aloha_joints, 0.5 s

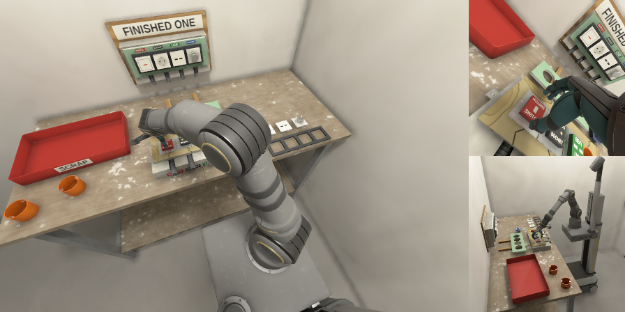R joints -32 24 -1 99 -38 30 60, 521 230 102, 0 0 -100, 100 -1 0, 54, tips 13 6 105, 20 73 105, 5 72 105. Torso joints 530. Base. Camera 7 135 641, 54 -20 -82, -34 -94 0
[-0.566, 0.411, -0.021, 1.725, -0.656, 0.529, 1.052, 0.67, 0.013, 0.006, 0.105, 0.020, 0.073, 0.105, 0.005, 0.072, 0.105, 0.530, 0.000, 0.000, 0.000]

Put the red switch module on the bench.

[-0.554, 0.452, -0.007, 1.749, -0.740, 0.483, 1.144, 0.67, 0.013, 0.006, 0.105, 0.020, 0.073, 0.105, 0.005, 0.073, 0.105, 0.530, 0.000, 0.000, 0.000]
